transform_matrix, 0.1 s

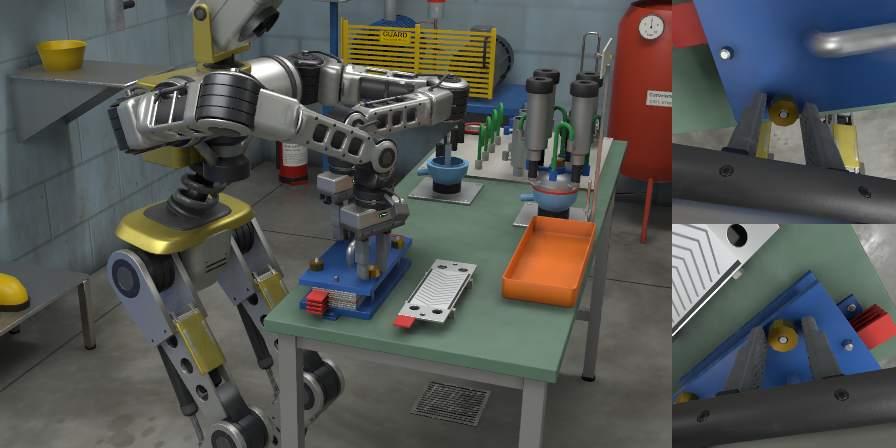R 411 -39 61, -1 0 -100, -19 -98 0, 33. L 269 77 62, 0 0 -100, -9 -100 0, 33. Base. Camera 1244 -1231 708, -57 74 -36, 80 61 0
right matrix: 0.982 -0.188 -0.006 0.411 -0.188 -0.982 0.000 -0.039 -0.006 0.001 -1.000 0.061; gripper: 0.033
left matrix: 0.996 -0.094 0.002 0.269 -0.094 -0.996 0.002 0.077 0.002 -0.002 -1.000 0.062; gripper: 0.033
base: 0.000 0.000 0.000

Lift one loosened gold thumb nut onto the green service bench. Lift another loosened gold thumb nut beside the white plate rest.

right matrix: 0.814 -0.581 -0.003 0.411 -0.581 -0.814 -0.006 -0.039 0.001 0.006 -1.000 0.061
left matrix: 0.858 -0.513 0.003 0.269 -0.513 -0.858 0.001 0.077 0.002 -0.002 -1.000 0.062
